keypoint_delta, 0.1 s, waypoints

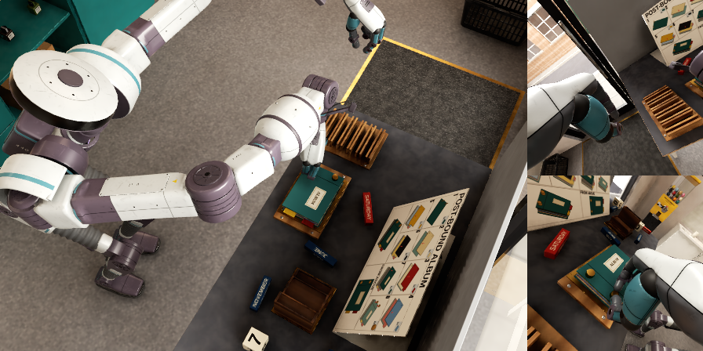R 126 1464 838, 0 100 0, -27 0 -96, 3, tips 24 40 133, 27 72 137, 9 55 83. L 269 1249 1128, -1 100 -1, -87 0 49, 2, tips 21 -41 153, 24 -74 155, 9 -54 92. Base. Camera 2372, -1 87 49, 100 1 0

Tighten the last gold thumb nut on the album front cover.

R501499501497501495501501503t500501499i501499499m500500500 L501500500496500502503501498t500501501i500500500m500500500 B500500500
